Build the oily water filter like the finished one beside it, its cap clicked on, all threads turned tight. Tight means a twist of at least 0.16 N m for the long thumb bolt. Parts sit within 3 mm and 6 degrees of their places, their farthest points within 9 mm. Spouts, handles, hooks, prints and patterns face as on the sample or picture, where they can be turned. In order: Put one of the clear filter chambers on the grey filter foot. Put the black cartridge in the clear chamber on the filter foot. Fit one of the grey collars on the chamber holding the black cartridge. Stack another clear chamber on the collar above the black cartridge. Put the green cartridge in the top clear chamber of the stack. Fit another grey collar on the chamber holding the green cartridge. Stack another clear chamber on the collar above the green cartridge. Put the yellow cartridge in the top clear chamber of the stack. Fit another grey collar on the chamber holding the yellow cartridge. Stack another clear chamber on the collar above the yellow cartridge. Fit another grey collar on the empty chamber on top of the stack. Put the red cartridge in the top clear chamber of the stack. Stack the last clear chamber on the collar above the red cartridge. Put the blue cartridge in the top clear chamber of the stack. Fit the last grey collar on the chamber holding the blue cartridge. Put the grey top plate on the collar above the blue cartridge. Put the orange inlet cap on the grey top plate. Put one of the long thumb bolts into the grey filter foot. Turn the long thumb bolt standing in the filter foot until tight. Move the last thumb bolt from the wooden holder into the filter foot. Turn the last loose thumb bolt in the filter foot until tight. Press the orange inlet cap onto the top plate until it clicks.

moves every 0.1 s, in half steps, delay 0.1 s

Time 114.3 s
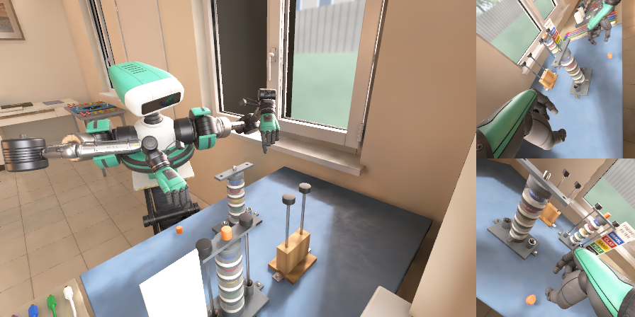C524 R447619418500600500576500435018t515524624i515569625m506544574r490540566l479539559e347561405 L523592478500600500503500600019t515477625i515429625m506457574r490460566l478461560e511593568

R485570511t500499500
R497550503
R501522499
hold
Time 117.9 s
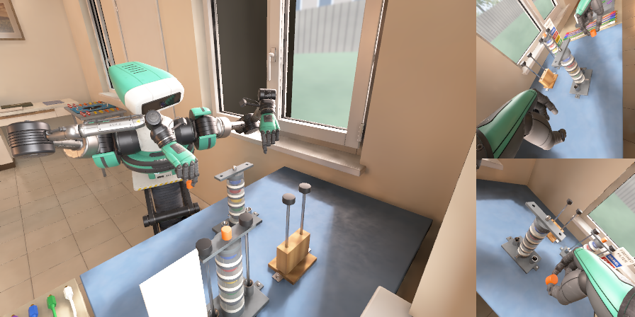C524 R459595422499600500585501447007t515532624i515563625m507545562r490542556l478541551e354551407 L524592478500600500503500600019t515477625i515429625m506457574r490460566l478461560e511592568

R609438511499488499500e600474525
R606438511499488499500e596480531
R603442511499490499500e596486536
R593450509499492499500e588492539
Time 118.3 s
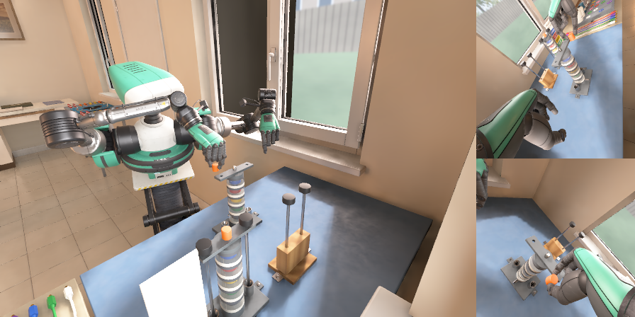C524 R479584424499600500588501453007t515532624i515563625m507545562r490542556l478541551e375546412 L524592478500600500503500600019t515477625i515429625m506457574r490460566l478461560e511592568

R568470505500494497500e561500528
R540496502500496497500e532504514
hold
hold
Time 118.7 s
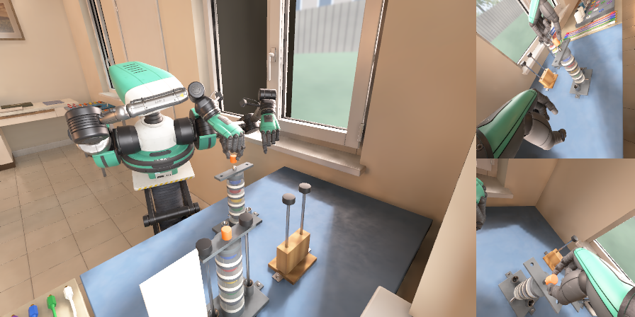C524 R494578426499600500591501458007t515532624i515563625m507545562r490542556l478541551e389546418 L524592478500600500503500600019t515477625i515429625m506457574r490460566l478461560e511592568

hold
R500500500
hold
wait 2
R501512499
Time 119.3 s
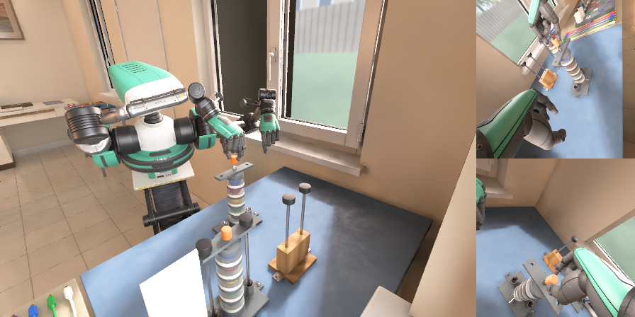C524 R494578426500600500590500457007t515532624i515563625m507545562r490542556l478541551e389546418 L524592478500600500503500600019t515477625i515429625m506457574r490460566l478461560e511592569

R503522497
R503526497
R501522499
R500518500
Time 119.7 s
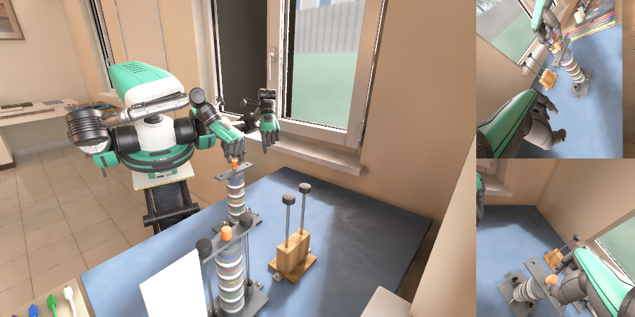C524 R495582425500600500590500457007t515532624i515563625m507545562r490542556l478541551e390547418 L524592478500600500503500600019t515477625i515429625m506457574r490460566l478461560e511592569

R499516501
hold
hold
hold
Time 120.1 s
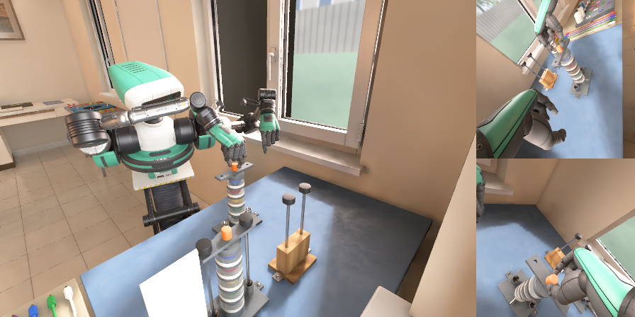C524 R495584426500600500590500457007t515532624i515563625m507545562r490542556l478541551e389548417 L523592478500600500503500600019t515477625i515429625m506457574r490460566l478461560e511592569

Rt500506498i501493498
R500502500500498500500t500502499i500498499
Rt500499500i500501500
R499500499500500500500t500499500i500502500 L500498497t500502500i500498500
Rt500498500i500502500 L500490476500492500500t500506500i500495500
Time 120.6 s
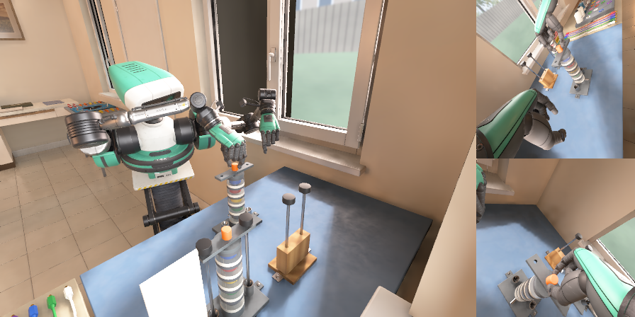C524 R495585426500600500591500458009t515530624i515564625m507545562r490542556l478541551e389549417 L523592478500600500503500600019t515477625i515429625m506457574r490460566l478461560e511592569

R499496499t500499500i500501500 L498482448500482500500i500495500e535478465
R493478493t500497500i500503500 L495476415500470500500e555466441
R481466482t500491500i500509500m500499505r500498503l500499503 L493476392500462500500
R458488460t500486500i500514500m500499506r500498506 L492478382500458500500
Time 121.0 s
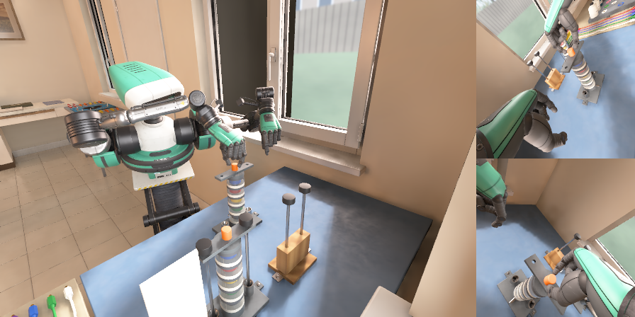C524 R494583425500600500591500458012t515529624i515566625m507545562r490542556l478541551e389548417 L523589469500600500491500600027t515482625i515424625m506457574r490460566l478461560e518588562

R436528442t500482500i500517500m500500506r500498506l501498506e431514463 L492478379499458499500
R423552432t500482500i500517500m500500506r500500503l501499503e418524459 L492478379499458499500
R420558435501502501500m500500505r500500502e417530463 L491478378499456499500
R419558442m500499504r500500502l500500502e413534468 L492478379499456499500
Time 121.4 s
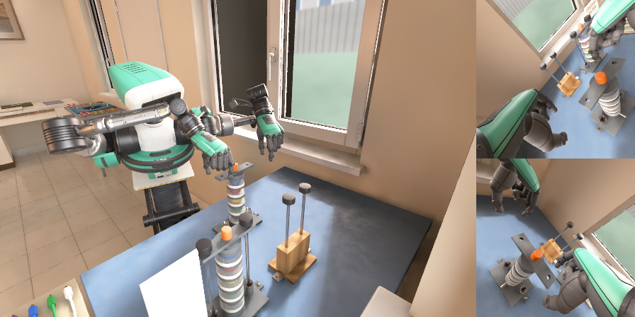C524 R481588413500600500591500458043t515507624i515587626m507544571r490540562l479539556e376550410 L522584441499600500459499591028t515483625i515424625m506457574r490460566l478461560e529576540

R414560449l501499502e410532474 L495480379500456500500
R410558461500502500500m499500502r500500502l501499502 L495478379500456500500
R405560474r500500502l500500502 L493478381499456499500e478452370
R403562489 L493478381499458499500
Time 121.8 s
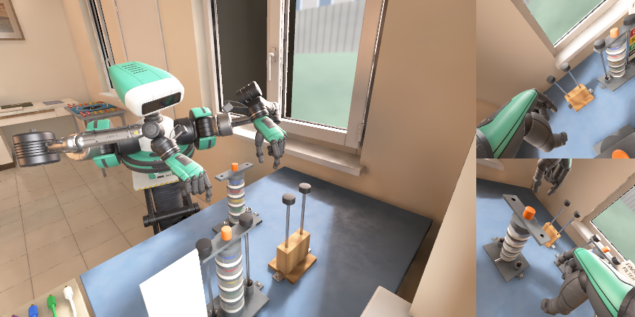C524 R463600403501600500590500456049t515503624i515590625m506544574r490540564l479538558e358557405 L520579416499600501433499574028t515483625i515424625m506457574r490460566l478461560e531567512

R401560502 L493478381499458499500
R401558510500502503500 L495482385500458497500
R400556516 L497484397500462497500
R406552519501502501500 L497496429499474499500
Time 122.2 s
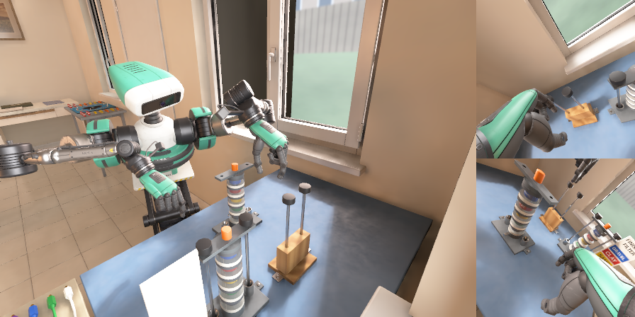C524 R442612403500600500589500455049t515503624i515590625m506544575r490540566l478539559e337565406 L519575392500600501414499551028t515483625i515424625m506457574r490460566l478461560e522558485

R416548518e415526535 L500510462499484499500
R444540513 L503510486
R474532507 L503504497
R493520501
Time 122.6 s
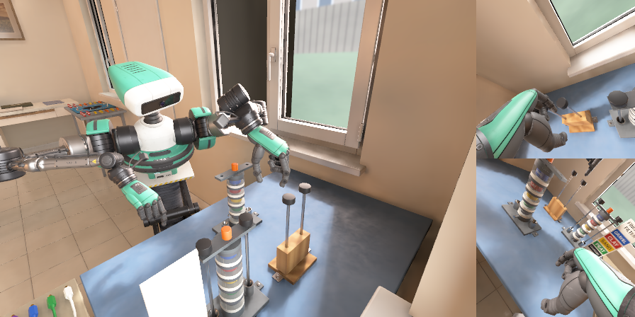C524 R427622406500600500589500455049t515503624i515590625m506544575r490540566l478539559e320571412 L518575385500600500409500542028t515483625i515424625m506457574r490460566l478461560e514557474

hold
hold
hold
L500500500
R500494500 L500502500e498492504
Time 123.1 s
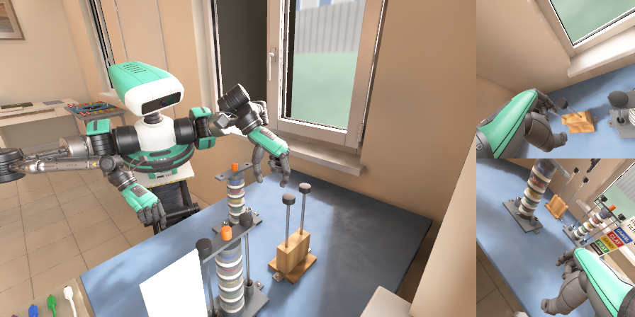C524 R427624406500600500589500455049t515503624i515590625m506544575r490540566l478539559e319572413 L518576384500600500409500542028t515483625i515424625m506457574r490460566l478461560e514557474

R499488501499500499500e497510503 Le501488504
R499480501e498514504 Le500484506
R499476501e501508504 L500502503e498484507
R500468500e503494506 Le497478508
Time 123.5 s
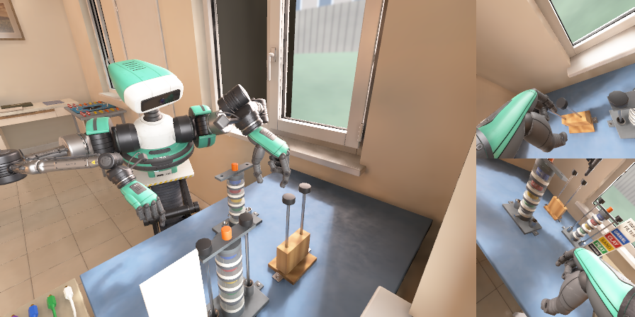C524 R427621406500600500589499455049t515503624i515590625m506544575r490540566l478539559e319573413 L518576384500600500409500542028t515483625i515424625m506457574r490460566l478461560e514555475

R500466503e502488509 Le497478508
R500462500e501482510 Le494472508
R499460501499500501500e502482511 Le494472508
R499460501e502478511 L499504501e494472508
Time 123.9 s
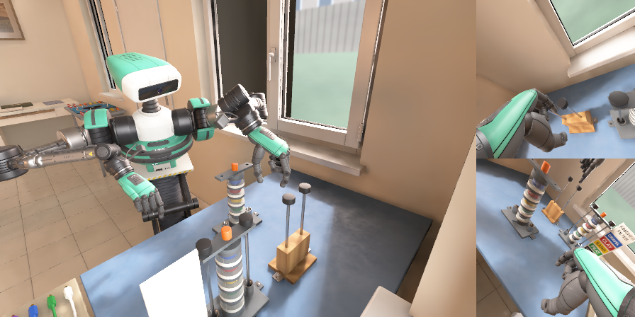C524 R427614406501600500589499455049t515503624i515590625m506544575r490540566l478539559e319571415 L519576384500600500409500542028t515483625i515424625m506457574r490460566l478461560e513550477

R500456500e502472514 Le492468510
R500458500e502472514 Le492466510
R501458501e502474514 Le491468508
R500462500e502476511 L499502501e493470507
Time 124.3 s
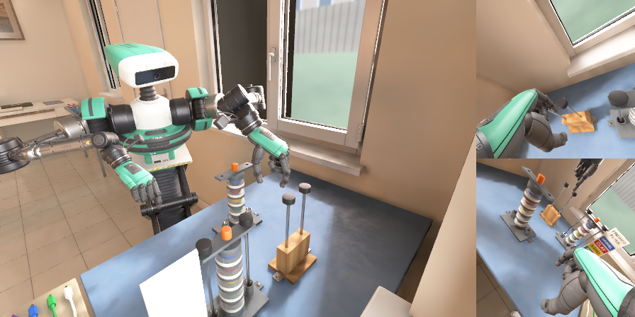C524 R427604406500600499589500455049t515503624i515590625m506544575r490540566l478539559e320566417 L519576384500600500409500542028t515483625i515424625m506457574r490460566l478461560e512543479

R500464500e502480511 Le494474505
R500468500e504484510 L501500501e494478505
R501470499e504486510 L500496500e494478505
R500478500e504494507 Le496482504
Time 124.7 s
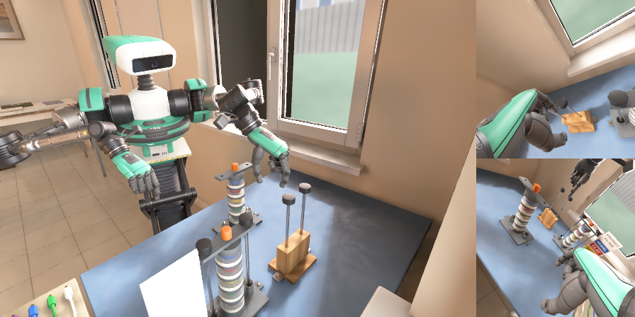C524 R427597406500600500589500455049t515503624i515590625m506544575r490540566l478539559e320561420 L519576384500600500409500542028t515483625i515424625m506457574r490460566l478461560e510538480

R500482500e503502506 L499498501
R500490500e504510504 L500498500
Re506512503
hold
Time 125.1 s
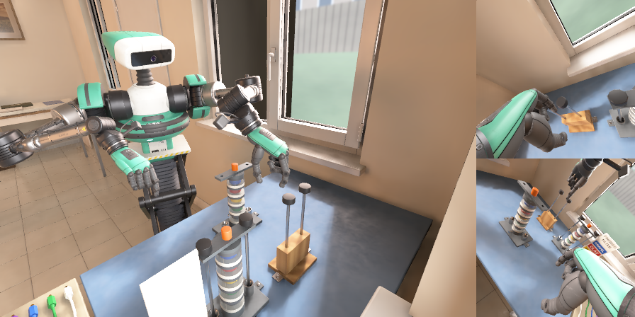C524 R427594406500600500589500455049t515503624i515590625m506544575r490540566l478539559e321561421 L518576384500600500409500542028t515483625i515424625m506457574r490460566l478461560e509535480

hold
hold
hold
B505501500
B513504500
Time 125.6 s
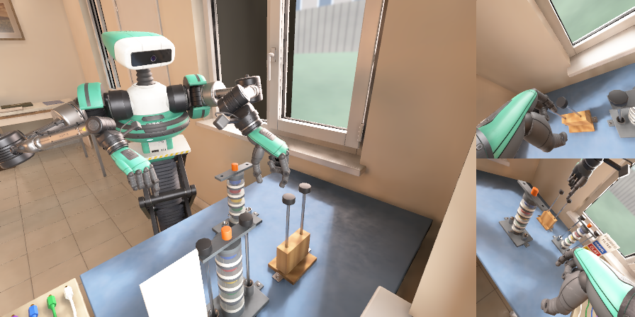C524 R427594406500600500589500455049t515503624i515590625m506544575r490540566l478539559e321562421 L518576384500600500409500542028t515483625i515424625m506457574r490460566l478461560e509535480

B522508500
L506506495501500501500 B526510500
B526510500
L503500500 B520508500
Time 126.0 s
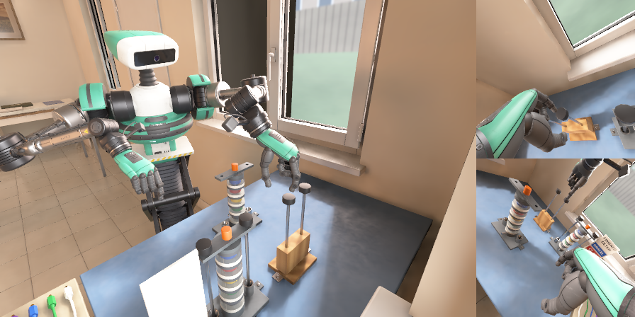C524 R432594400500600499589500455049t515503624i515590625m506544575r490540566l478539559e327562416 L523576379500600500409500542028t515483625i515424625m506457574r490460566l478461560e515535474

B510504500
hold
hold
hold
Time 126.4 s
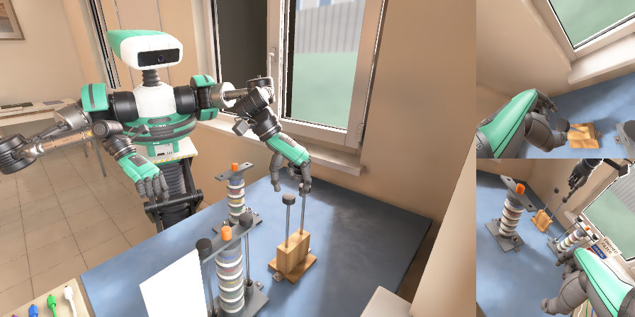C524 R436594396500600500589500455049t515503624i515590625m506544575r490540566l478539559e331562411 L528576374500600500409500542028t515483625i515424625m506457574r490460566l478461560e519535470

hold
hold
hold
hold
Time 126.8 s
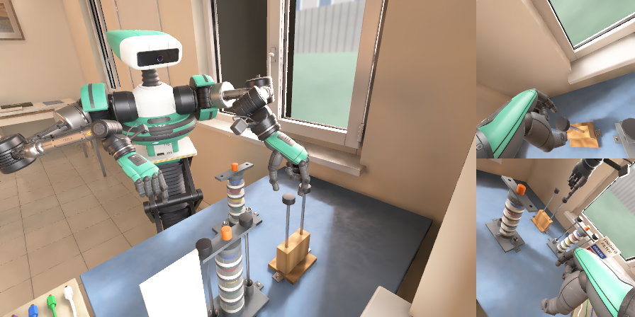C524 R436594396500600500589500455049t515503624i515590625m506544575r490540566l478539559e330562412 L528576374500600500409500542028t515483625i515424625m506457574r490460566l478461560e518535470

hold
hold
hold
L503516503500506500500
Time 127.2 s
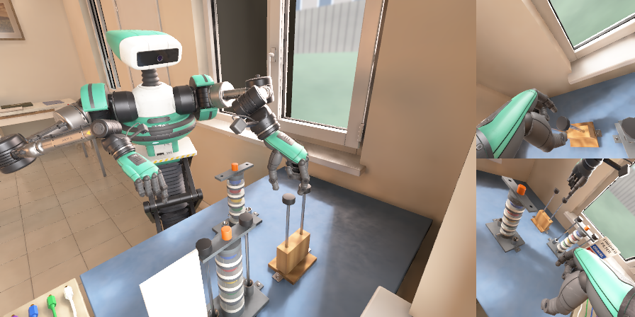C524 R436594396500600499589500455049t515503624i515590625m506544575r490540566l478539559e330562411 L528576375500600500409500542028t515483625i515424625m506457574r490460566l478461560e518535470

L504530507500512500500
L504534507500510500500
L501528504t500495500i500503500
Lt500489500i500509500
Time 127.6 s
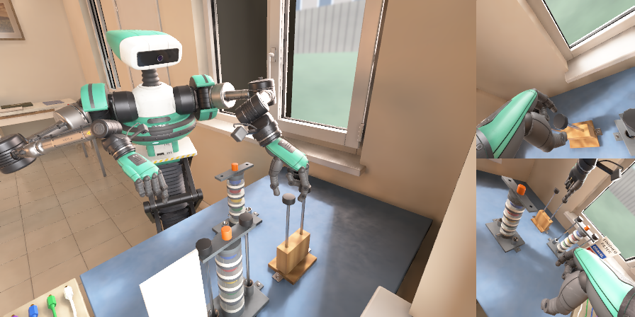C524 R436594396500600499589500455049t515503624i515590625m506544575r490540566l478539559e331562411 L528581376500600500412500548028t515483625i515424625m506457574r490460566l478461560e521537472

L500506500t500486500i500512500
Lt500495500i500507500
L501500501500498500500t501494498i501507498m500500499l501500499
Lt501486496i502514496m500500497r500500497l501500497
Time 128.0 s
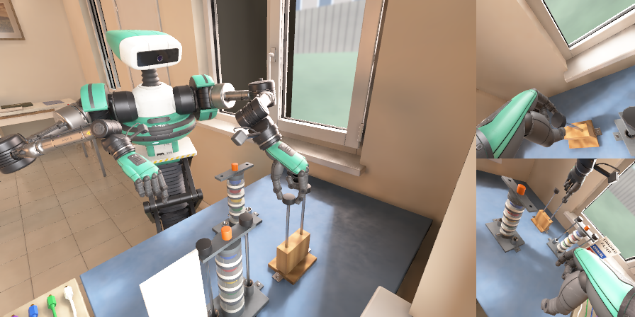C524 R436594396500600499589500455049t515503624i515590625m506544575r490540566l478539559e330562411 L528583375500600500412500548015t515474625i515431626m506457574r490460566l478461560e521538473

L500500500500498500500t502478493i503520493
Lm500500497r500500497l501500497
Lt502478493i503521493m500500497r500500497l501500497
Li503520494m500500497
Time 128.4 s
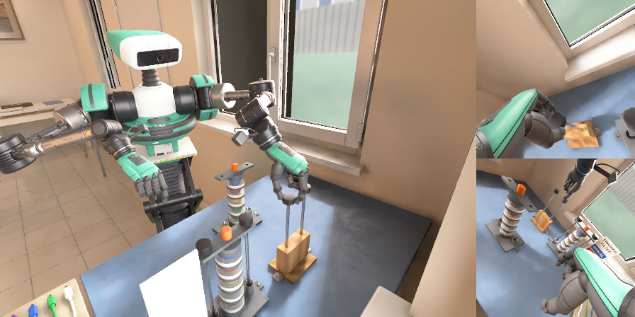C524 R436594396500600499589500455049t515503624i515590625m506544575r490540566l478539559e331562411 L529583375500600500411500547013t515473624i515433625m506457571r490460563l479461556e521538472

Lm500500497r500500497l500500498
Lm500500497r500499497l500500498
hold
Lm500500497r500499498l500499498
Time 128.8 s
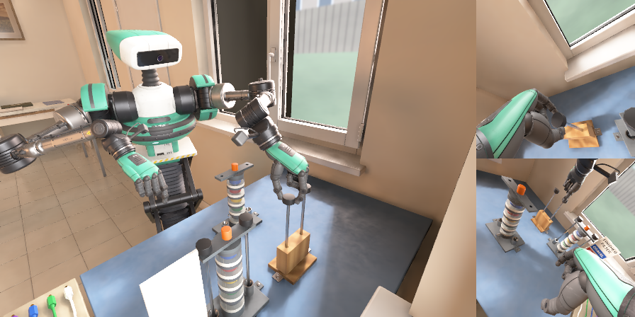C524 R436594396500600499589500455049t515503624i515590625m506544575r490540566l478539559e331562411 L529583375500600500411500547013t515473624i516432625m506457567r490460559l479461553e521538472

L501498501
hold
Lm500499498r499499499l500499499
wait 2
L499486501m500499500r500499499l500499499
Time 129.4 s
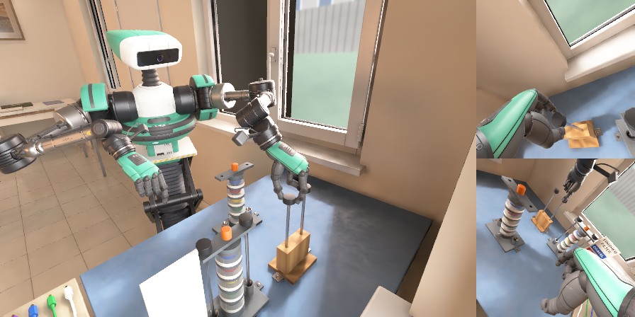C524 R436594396500600499589500455049t515503624i515590625m506544575r490540566l478539559e331562411 L529583376500600500411500547014t515473624i516432625m506456563r490458557l478459551e521538473

L500468500
L500432500
L499402501e489460497
L491382505e485446498
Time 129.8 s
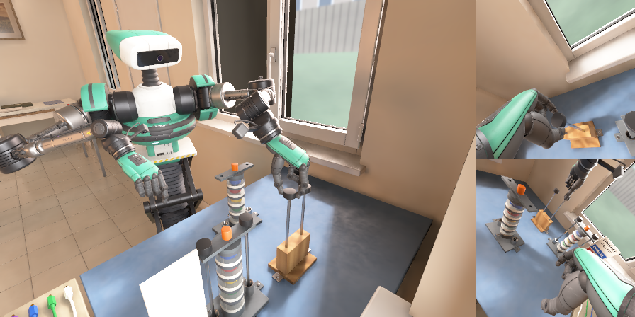C524 R436594396500600500589500455049t515503624i515590625m506544575r490540566l478539559e331562411 L529576376500600500411500547014t515473624i516432625m506455563r490458556l478458551e520536472

L481380515500498500500
L463392533500496500500
L445406550500494500500
L430424563500492500500
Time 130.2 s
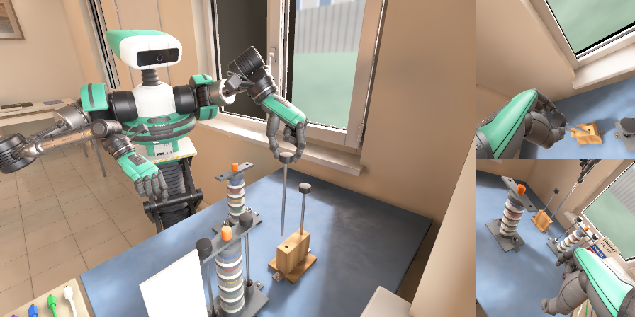C524 R436594396500600500589500455049t515503624i515590625m506544575r490540566l478539559e330562412 L525553379500600500411500545014t515472624i516432625m506455563r490458556l478458551e518525473

L421438571501492501500e504464526
L417446575501492501500e501460528
L415446576501492501500e493442534
L415448576503492500500e481426539
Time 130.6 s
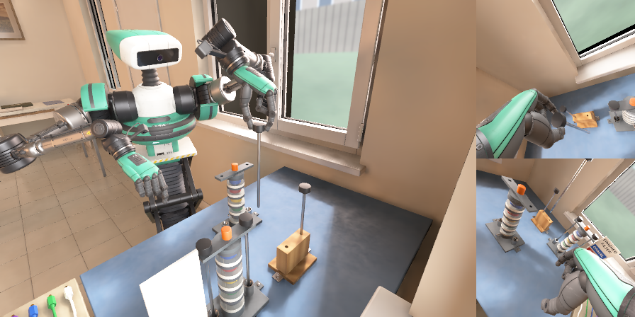C524 R436594396500600500589500455049t515503624i515590625m506544575r490540566l478539559e330562411 L509539393500600499409500540014t515472624i516432625m506455563r490458556l478458551e519518479

L415446576503492500500e471414545
L418450574501492501500e464416546
L426454567501494501500e461426543
L445470550501494501500e470452530
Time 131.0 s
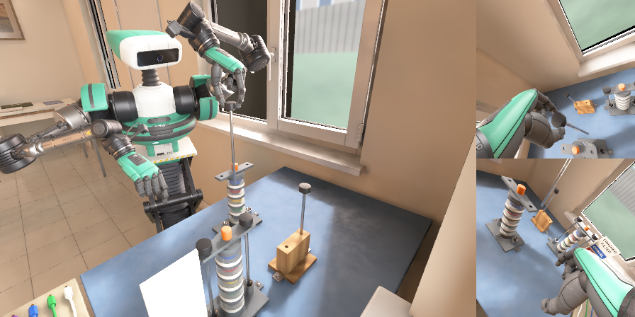C524 R436594396500600499589500455049t515503624i515590625m506544575r490540566l478539559e331562411 L492529408501600499406501535014t515472624i516432625m506455563r490458556l478458551e514502488

L466484531e482476513
L485494513
hold
L499498501501500501500
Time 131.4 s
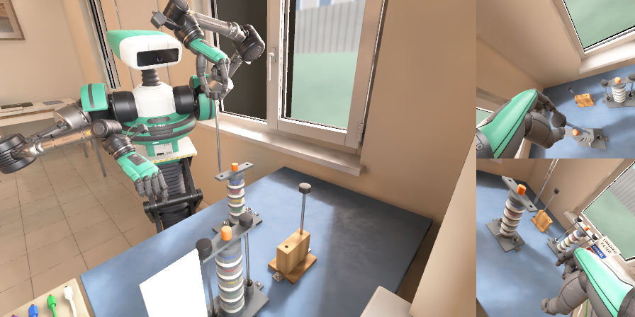C524 R436594396500600499589500455049t515503624i515590625m506544575r490540566l478539559e331562411 L484525416501600499406501533014t515472624i516432625m506455563r490458556l478458551e510495492

L499498501
hold
hold
hold
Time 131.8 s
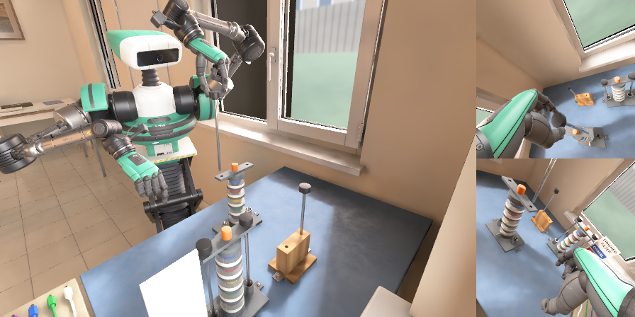C524 R436594396500600499589500455049t515503624i515590625m506544575r490540566l478539559e331562411 L484524416500600500405500533014t515472624i516432625m506455563r490458556l478458551e510495492

L500502500
L499504501t503479493r500499500
L497506503500500497500
L497506503
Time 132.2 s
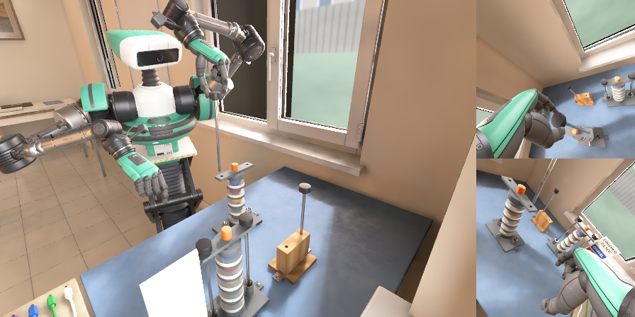C524 R436594396500600499589500455049t515503624i515590625m506544575r490540566l478539559e331562411 L484525416500600500405500533014t515472624i516432625m506455563r490457556l478458551e510496492

L497506503500500497500
hold
hold
hold
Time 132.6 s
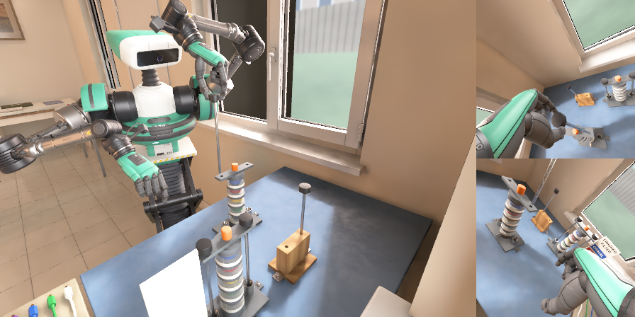C524 R436594396500600499589500455049t515503624i515590625m506544575r490540566l478539559e330562411 L484526417502600500406502533014t516472624i516432625m506455563r490457556l478458551e510496491

hold
L499500501
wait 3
L501502501
L501504501500500497500
L500506500
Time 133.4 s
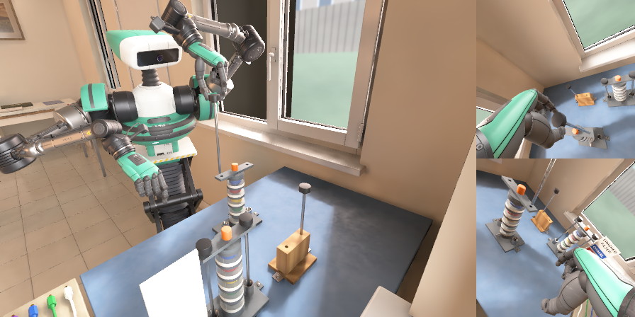C524 R436594396500600499589500455049t515503624i515590625m506544575r490540566l478539559e331562411 L483527417502600500405501533014t516472624i516432625m506455563r490457556l478458551e510496492

L500508500500500497500
L500508500
L500508500
L499508501
